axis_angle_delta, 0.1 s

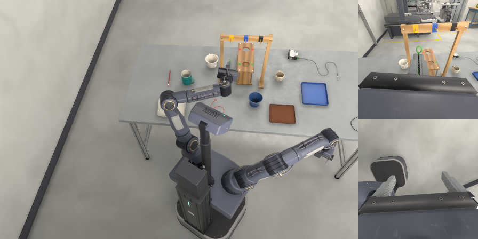R 342 -464 246, 0 0 -100, 0 -100 0, 110. L 509 191 453, 89 41 -21, 40 -91 -12, 2. Base. Camera -575 -408 1802, 38 39 -84, 59 -80 -10

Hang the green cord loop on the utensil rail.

left position: 0.6 0.3 0.0; gripper: 0.0
base: 0.0 0.0 0.0
